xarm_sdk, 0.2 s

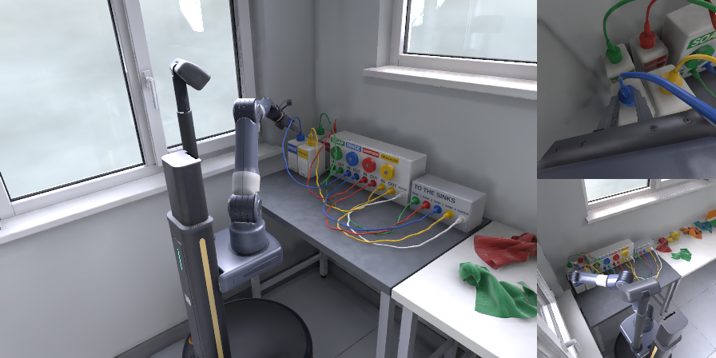R 580 313 222, 74 -8 -67, -12 -99 -1, 28. Base. Camera -585 -1111 812, 51 75 -42, 81 -59 -6
arm.set_servo_cartesian([580.0, 313.5, 221.6, -179.5, -47.9, -7.1])
arm.set_gripper_position(216)
base.move(0.0, 0.0, 0.0)

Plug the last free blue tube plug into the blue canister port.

arm.set_servo_cartesian([542.9, 309.2, 237.3, -180.0, -47.5, -6.6])
base.move(-0.2, 0.0, 0.0)
